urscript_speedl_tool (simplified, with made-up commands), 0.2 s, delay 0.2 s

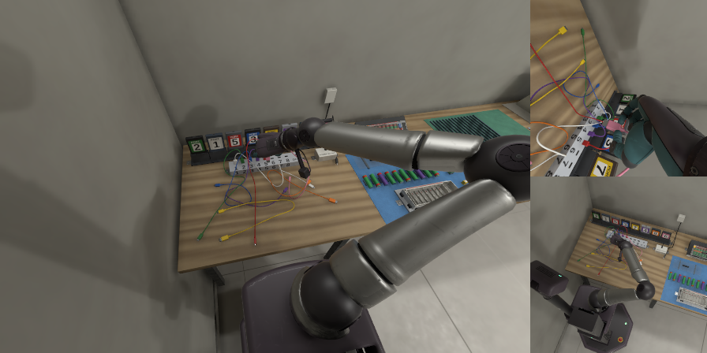R 7 546 524, -3 80 60, -99 6 -13, 4, tips 18 34 106, 18 60 108, 7 46 62, -10 43 56, -22 42 51. Base. Camera 762, 0 79 61, 100 0 0

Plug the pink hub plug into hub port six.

speedl(in_tool([-0.006, -0.015, 0.083, -0.05, -0.19, -0.02]), a=5)
rq_move(255)
set_thumb([0.000, 0.000, 0.000])
set_index([0.000, 0.000, 0.000])
set_middle([0.000, 0.000, 0.000])
set_ring([0.000, 0.000, 0.000])
set_little([0.000, 0.000, 0.000])
set_base([0.000, 0.000, 0.00])
